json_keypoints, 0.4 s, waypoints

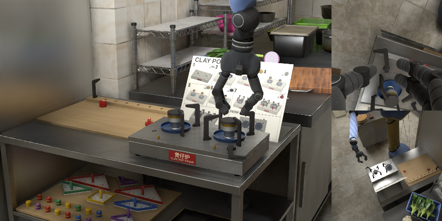R 113 -1053 1019, 13 7 -99, 20 97 10, 32, tips 0 -28 177, 15 27 178, -15 26 178. Base. Camera -1323 -909 1450, 96 4 -29, 4 -100 -2
{"arm": {"points": [97.4, -1061.4, 1137.3, 107.9, -1078.3, 1016.1, 118.5, -1027.6, 1021.1], "thumb": [0.0, -28.2, 176.8], "index": [15.2, 26.6, 178.1], "middle": [-15.2, 26.0, 178.3]}, "base": [0.0, 0.0, 0.000]}

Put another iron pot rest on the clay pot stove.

{"arm": {"points": [43.2, -1085.0, 1104.1, 83.6, -1088.2, 988.1, 107.6, -1045.7, 1007.1], "thumb": [0.0, -28.6, 176.8], "index": [15.2, 25.9, 178.2], "middle": [-15.2, 26.0, 178.1]}}
